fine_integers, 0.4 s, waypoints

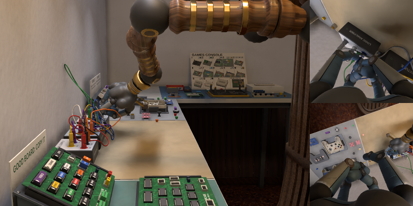R 520 -499 366, -6 14 -99, 90 43 0, 0, tips 0 21 148, 20 0 179, 0 -25 106, -20 0 179. L 709 -254 74, 70 -33 -63, -57 27 -78, 0, tips 0 -20 149, 15 -7 173, 0 24 107, -17 -5 173. Base. Camera 581 1175 383, -6 -98 -18, -100 6 0
51979,-49865,36577,-16047,-25498,-1233,0,0,2056,14764,1958,42,17890,0,-2464,10560,-1979,41,17871,70868,-25413,7400,-13335,20996,-10032,0,0,-2028,14870,1546,-727,17273,0,2380,10694,-1739,-547,17297,0,0,0

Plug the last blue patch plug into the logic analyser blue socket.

51921,-49840,36638,-16050,-25503,-1235,0,0,2554,14316,1932,58,17812,0,-2554,11266,-1963,-37,17807,70794,-25392,7390,-13339,21022,-10010,0,0,-2583,14134,1827,-149,17540,0,2537,11245,-1881,-147,17519,2,-1,0
